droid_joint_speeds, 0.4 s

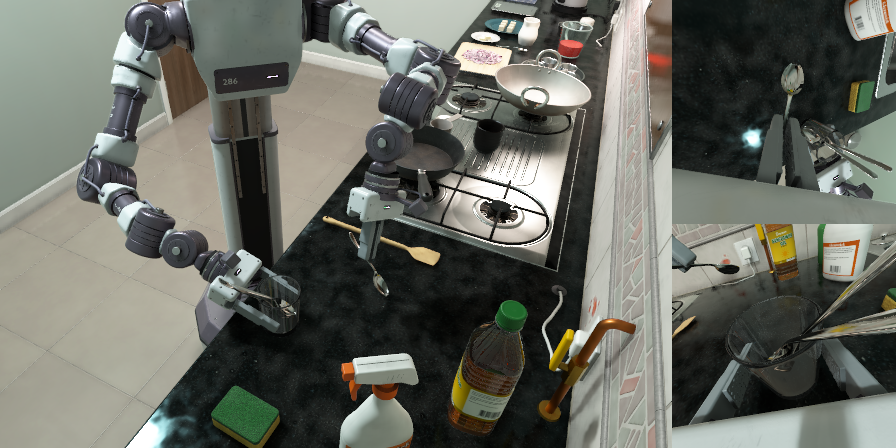R joints 32 29 -34 85 -34 -8 -140, 665 -72 46, 64 69 -34, 74 -68 0, 77. L joints 84 24 -73 74 -78 -13 -22, 665 88 131, 32 -27 -91, 31 -88 37, 6. Torso joints 798. Camera 1248 -202 775, -71 28 -65, 34 94 3

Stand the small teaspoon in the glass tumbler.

[0.00, 0.00, 0.00, 0.01, 0.00, 0.00, 0.01, 0.36, 0.31, -0.24, -0.38, -0.22, 0.10, 0.48, 0.82, 1.00, -0.003]
